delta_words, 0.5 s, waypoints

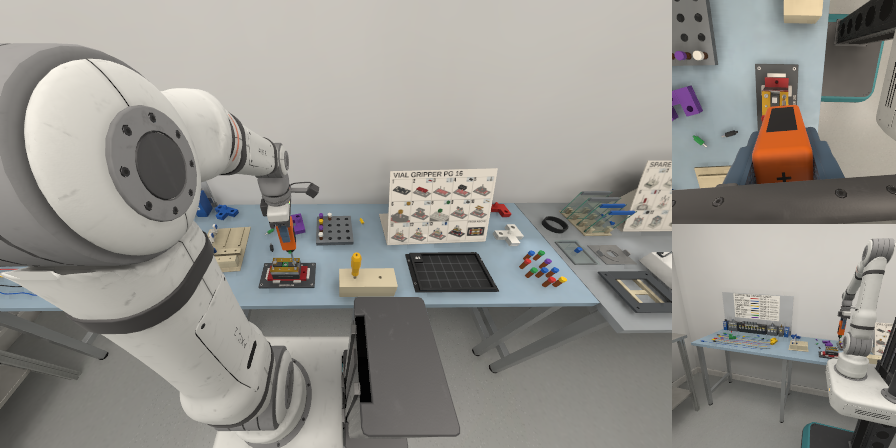R -140 469 426, 0 100 1, 11 1 -99, 42. Base. Head -90 46. Camera 738, 0 72 70, 100 0 0

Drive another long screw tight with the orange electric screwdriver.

R down 9 tipaway 0 close 10 E501500
